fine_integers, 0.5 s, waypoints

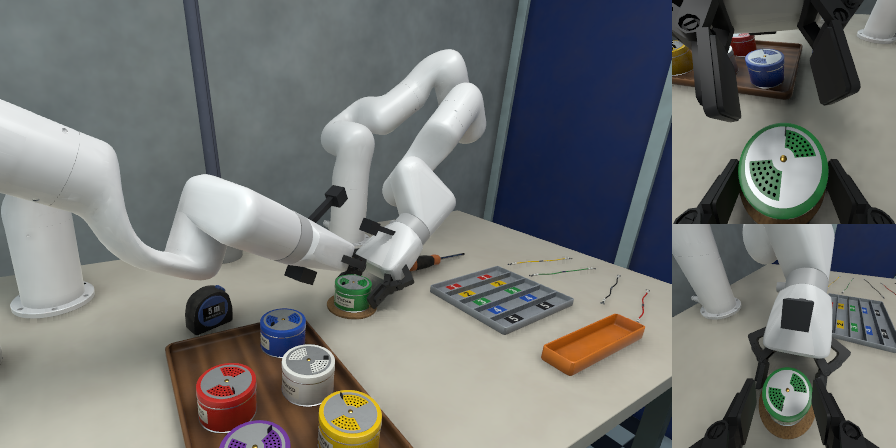R 354 99 103, -27 83 -50, 95 31 0, 56. L 347 147 31, 7 -83 -56, -100 -9 0, 81. Camera 874 -286 381, -78 55 -31, 57 82 4
35430,9920,10323,-12821,-17651,-7447,5627,34700,14743,3090,17123,-15647,9111,8090

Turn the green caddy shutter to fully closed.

34353,9079,10206,-13688,-17917,-7335,0,34712,14561,3004,17139,-15652,9096,5960
